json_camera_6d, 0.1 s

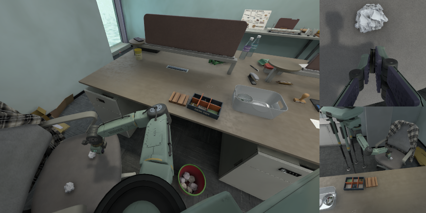R -401 307 773, -24 67 70, 0 -72 69, 8. Base. Camera 1336, 0 -70 -72
{"arm": {"position": [-0.401, 0.307, 0.773], "rotation": [-0.970, -0.165, -0.179, -0.005, -0.722, 0.692], "gripper": 0.008}, "base": [0.000, 0.000, 0.000]}

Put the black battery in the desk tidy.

{"arm": {"position": [-0.377, 0.277, 0.751], "rotation": [-0.970, -0.212, -0.123, 0.075, -0.736, 0.672], "gripper": 0.000}, "base": [0.000, 0.000, 0.000]}
